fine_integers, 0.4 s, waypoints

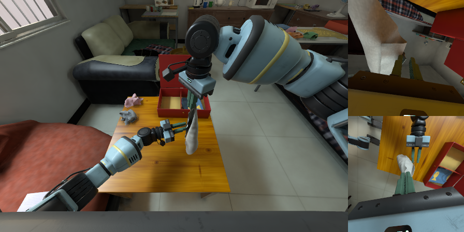R 516 -63 933, 0 1 -100, 85 53 0, 2. L 573 -57 717, 30 -95 0, 95 30 0, 19. Base. Head 0 50. Camera 216 0 1226, 64 0 -77, 0 -100 0
51633,-6312,93301,-15173,-27429,-129,169,57258,-5737,71692,9804,13348,-9816,1897,0,0,0,-15,8720

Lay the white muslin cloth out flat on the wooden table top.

51634,-6311,93304,-15189,-27421,-129,12,57080,-5795,71146,9814,13365,-9810,1897,1,4,-3,-12,8720
